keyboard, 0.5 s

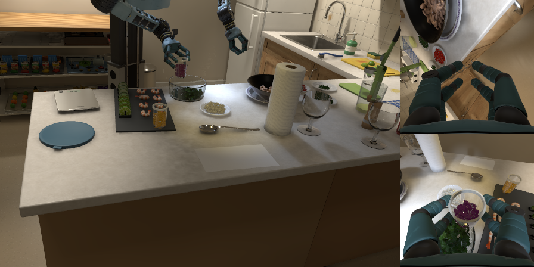R -46 472 1546, 51 50 -70, -81 0 -59, 50, tips 19 -32 130, 19 33 131, -19 33 131, -19 -32 131. L 279 497 1944, 52 81 -27, -70 58 40, 15, tips 19 16 131, 19 -15 131, -19 -16 131, -19 15 131. Base. Camera 1570, 4 47 88, 100 -9 0

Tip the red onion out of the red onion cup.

R> d51 f1 w112 x14 L> w1
